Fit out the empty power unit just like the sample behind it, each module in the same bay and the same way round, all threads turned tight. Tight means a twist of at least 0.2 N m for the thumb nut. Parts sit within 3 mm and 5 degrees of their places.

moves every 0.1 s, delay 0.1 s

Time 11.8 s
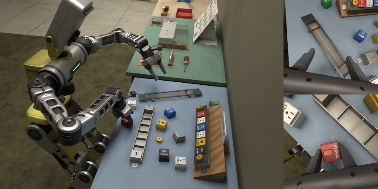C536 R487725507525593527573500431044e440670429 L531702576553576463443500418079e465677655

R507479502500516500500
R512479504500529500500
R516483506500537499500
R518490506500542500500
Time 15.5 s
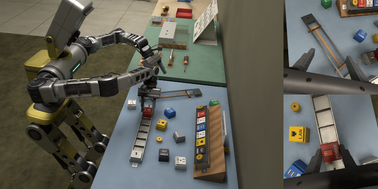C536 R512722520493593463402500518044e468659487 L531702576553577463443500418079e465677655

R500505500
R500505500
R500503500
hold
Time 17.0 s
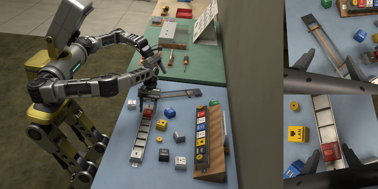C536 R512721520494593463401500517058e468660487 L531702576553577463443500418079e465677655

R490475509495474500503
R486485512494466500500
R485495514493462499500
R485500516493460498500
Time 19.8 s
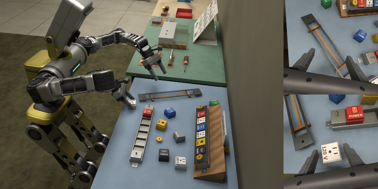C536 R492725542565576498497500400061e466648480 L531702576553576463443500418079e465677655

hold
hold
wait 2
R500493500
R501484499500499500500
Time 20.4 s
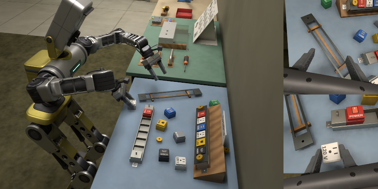C536 R492725542564576499498500400044e466648480 L531702576553576463443500418079e465678655

R505473493500491500500e489478477
R510467485500480501500
R515474477500469501500
R517486473500463500500e467495432
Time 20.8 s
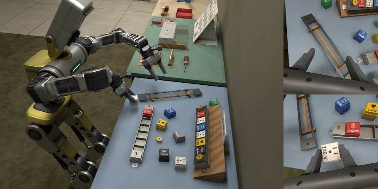C536 R495713537563577512519500402044e461641469 L531702576553576463443500418079e465677655

R514494476500467500500e470495451
R511496482500474500500e476490471
R509497485500477500500e481488483
R509497484500479499500
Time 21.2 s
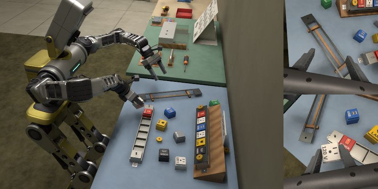C536 R501710528551577538560500420044e449637447 L531702576553576463443500418079e465677655

R508496485500481499500e488504484
R508497486500482499500e492521479
R507498487500482500500e495534477
R506498487500481500500e497538480
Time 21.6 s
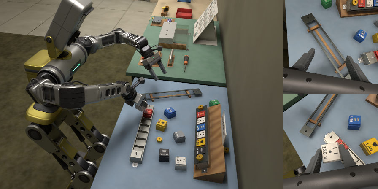C536 R505709521539577551580500440044e444640440 L531702576553576463443500418079e465677655

R506498486500480500500e498540484
R509500481500476499500e502545490
R510503476500472499500e505539497
R506508482500479500500
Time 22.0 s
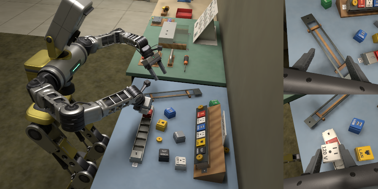C536 R509708513520576561595500469044e443657433 L531702576553576463443500418079e465677655

R502512494500489500500
R500509500
R500504500
hold
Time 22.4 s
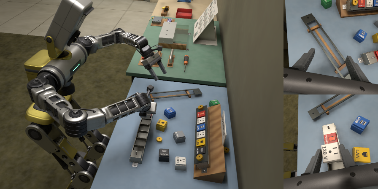C536 R510712510510576564599501483044e445665434 L531702576553577463443500418079e465677655

hold
hold
R501502499
R501504499500500499500
R501505500
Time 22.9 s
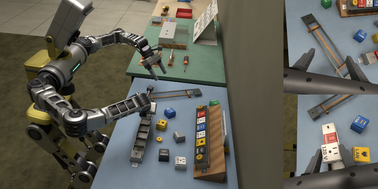C536 R510713510511576564599500483044e445665434 L531702576553576463443500418079e465677655

R500505500
R500505500
R500505500
R500505500
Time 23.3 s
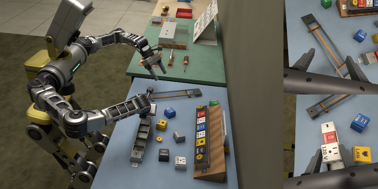C536 R510715510511576564599499483044e445666434 L531702576553576463443500418079e465677655

R500505500
R500505500
R500505500
R500505500
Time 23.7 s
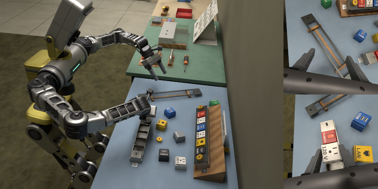C536 R510717510511576564599500483044e445667434 L531702576553576463443500418079e465677655

R500505500
R500506500
R500506500
R500505500
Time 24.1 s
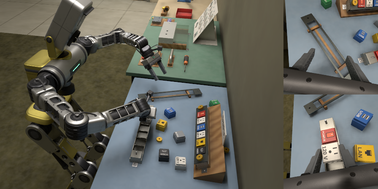C536 R510720510511576564599500483044e446668434 L531702576553576463443500418079e465677655

R500504500
R500505500
R500505500
R500505500
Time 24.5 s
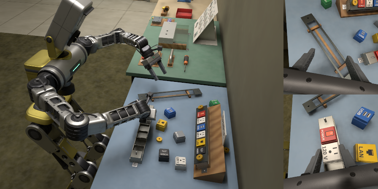C536 R510722510511576564599499483044e446669434 L531702576553576463443500418079e465677655

R500505500
hold
R500501500
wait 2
R500501500500500500514
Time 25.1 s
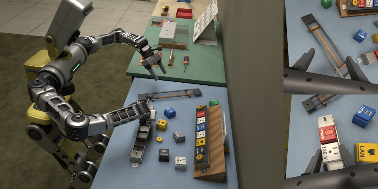C536 R510723510511576564599500483044e446670434 L531702576553576463443500418079e465677655

hold
hold
hold
R500496500
R500490500
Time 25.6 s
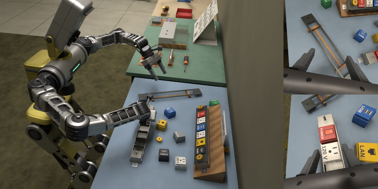C536 R510724510511576564599500483058e446670434 L531702576553577463443500418079e465677655

R502481495500504500500
R507471484500512500500
R513472470500523500503
R518486456500533500500e475481482
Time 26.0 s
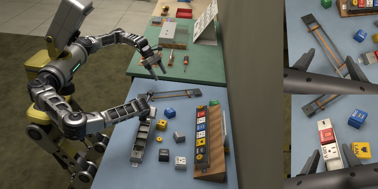C536 R512716507516576563597500475058e443666432 L531702576553576463443500418079e465677655

R521498446500540500500e475482484
R521502442500542500500e478482488
R520503442500543500505e485485493
R520504442500543500500e491486497
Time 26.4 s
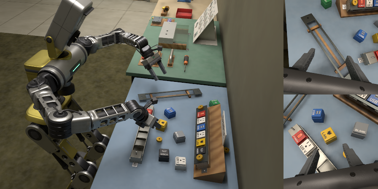C536 R520713485547576544569499428061e433658425 L531702576553576463443500418079e465677655

R518504443501541500500e496488500
R516503447500538500500e501493502
R513502457500531500500e504497503
R508502471500521500500
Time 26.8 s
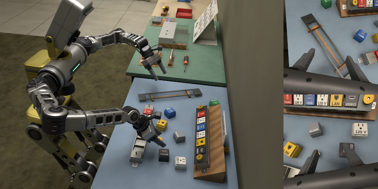C536 R529714461564576510515500401063e431654425 L531702576553576463443500418079e465677655

R504501484500512501500
R502501494500506501500
R501500499
hold
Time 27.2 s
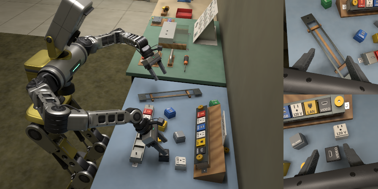C536 R531715453564577496494500400063e433654426 L531702576553577463443500418079e465677655

hold
R500504500
R500510500500499500500
R500518500
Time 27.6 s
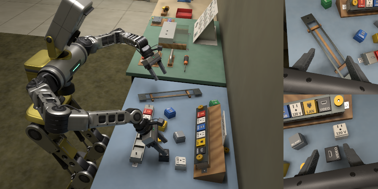C536 R531716453564577496494500400063e433654426 L531702576553576463443500418079e465677655

R501522500
R501519500
R500513500
hold
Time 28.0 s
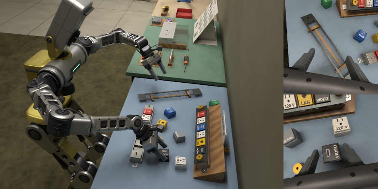C536 R531724453564577496494500400063e434658426 L531702576553577463443500418079e465677655

R500502500
hold
R500500500500500500467
hold
hold
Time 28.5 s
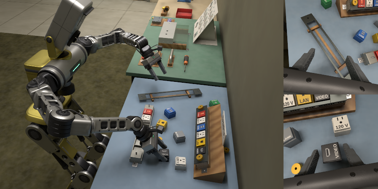C536 R531725453564577496494500400057e435658426 L531702576553576463443500418079e465677655

hold
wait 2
R499491500500501500500
R497483501500504500500
R491477502500517500500e501486503
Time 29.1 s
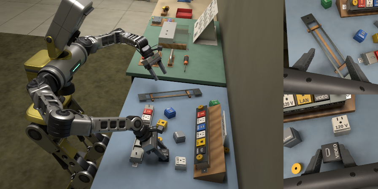C536 R531724453564577496494500400043e434658426 L531702576553577463443500418079e465677655

R484477502500531500500e507483508
R478482503499540500500e516485514
R474489503500545500500e523488520
R472492504500547500500
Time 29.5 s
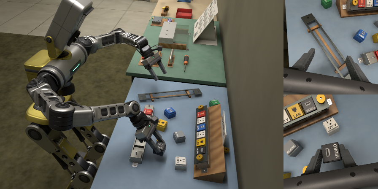C536 R525715453557577471456500410043e437652429 L531702576553577463443500418079e465677655

R471493506500547500500
R470493507499547500500
R469494508500547501500
R471496509500544501500e520497525
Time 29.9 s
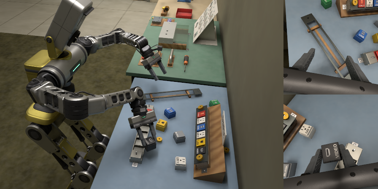C536 R512711455526576441408501460043e448650439 L531702576553577463443500418079e465677655

R474500508500538501500e515489524
R483507506500525500500e510490518
R492512503500513500500e506500509
R497510501e503503503
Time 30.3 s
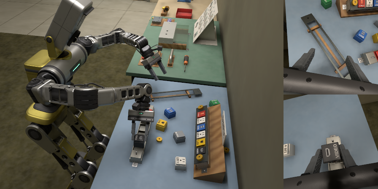C536 R502711458492576436401500513043e454647449 L531702576553576463443500418079e465677655

hold
hold
hold
hold
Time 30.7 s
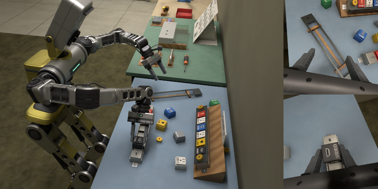C536 R501714459489576436401500517043e455648450 L531702576553576463443500418079e465677655

R500502500
R501504501
R501505500
R500505500
R500505500
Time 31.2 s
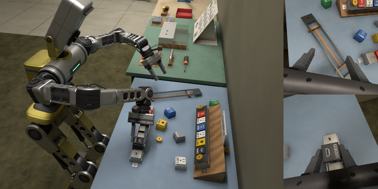C536 R501715459489576436401500517043e456648450 L531702576553577463443500418079e465677655

R500505500
R500505500
R500505500
R500505500
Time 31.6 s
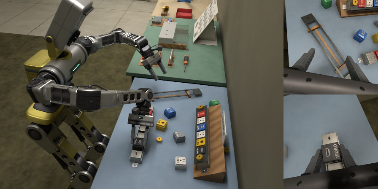C536 R501717459489576436401500517043e456650450 L531702576553577463443500418079e465677655

R500505500
R500505500
R500505500
R500504500
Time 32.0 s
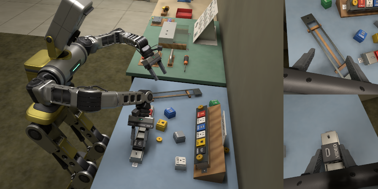C536 R501720459489576436401500517043e456651450 L531702576553576463443500418079e465677655

R500504500
R500505500
R500506500
R500505500
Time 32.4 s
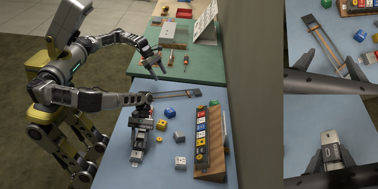C536 R501722459489576436401500517043e457652450 L531702576553576463443500418079e465677655

R500504500
hold
R500501500
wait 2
R500501500500500500514
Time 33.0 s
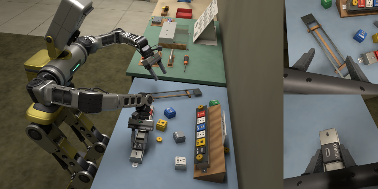C536 R501723459489576436401500517043e457653450 L531702576553576463443500418079e465677655

hold
R500501500
hold
R500496500
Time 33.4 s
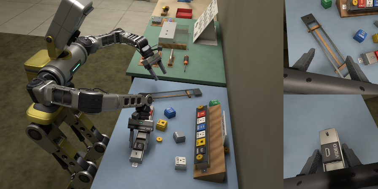C536 R501724459489576436401500517057e457653450 L531702576553577463443500418079e465677655

R501488500
R508478497500493500500
R519471491500480500500
R531475485500469500503
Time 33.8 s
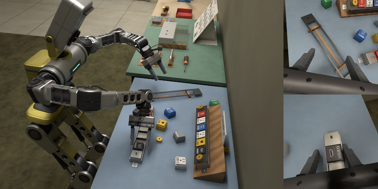C536 R504717458494576436400500509057e456650450 L531702576553576463443500418079e465677655

R541488482500460500500
R546500481500455500500
R546503482500454500500e482502478
R545504483500454500500e481505478
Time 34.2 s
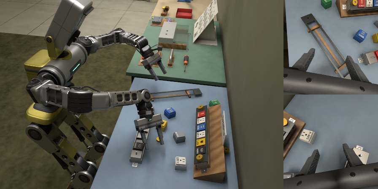C536 R522713450532577444413500450060e450647443 L531702576553576463443500418079e465677655

R545504485500454500500e482510479
R540504486500457500503e487513483
R534503488501463499500
R528502490501469499500
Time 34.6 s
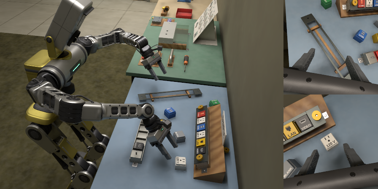C536 R540714444559577475461499408063e443650435 L531702576553576463443500418079e465677655

R521502493500477499500
R515501495500484499500
R507501498500491499500
hold
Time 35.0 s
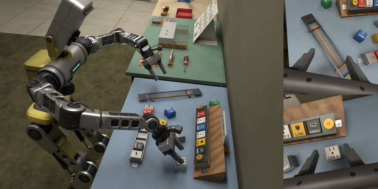C536 R548714442564576494491500400063e443656433 L531702576553577463443500418079e465677655

R500500500
hold
hold
R500504500
R500510501500500501500
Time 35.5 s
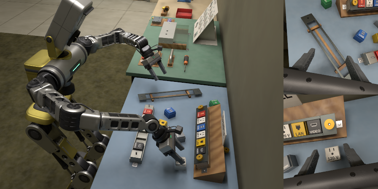C536 R548715442565576495492500400063e443657433 L531702576553576463443500418079e465677655

R500518500
R500522500
R500519500
R500512500
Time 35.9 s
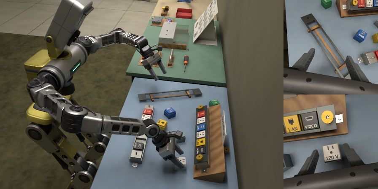C536 R548722442564577495492500400063e444660433 L531702576553577463443500418079e465677655

R500506500
hold
hold
R500500500500500500466
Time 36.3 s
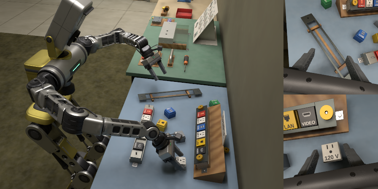C536 R548725442564577495492500400063e445662434 L531702576553576463443500418079e465677655

hold
hold
hold
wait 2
R500493500
